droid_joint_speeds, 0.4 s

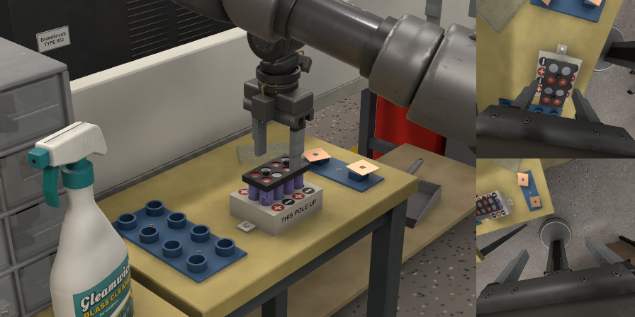R joints 156 9 -127 122 -34 44 -156, 376 -88 310, 0 0 -100, 0 -100 0, 110. L joints 110 23 -114 106 -70 13 84, 510 179 107, 0 0 -100, -100 -4 0, 67. Torso joints 849. Camera -281 972 681, 66 -59 -46, -67 -74 -2

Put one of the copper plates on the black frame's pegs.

[0.00, 0.00, 0.00, 0.01, 0.00, 0.00, 0.00, 0.00, -0.05, -0.40, 0.03, -0.42, 0.01, 0.11, -0.29, 0.47, 0.000]
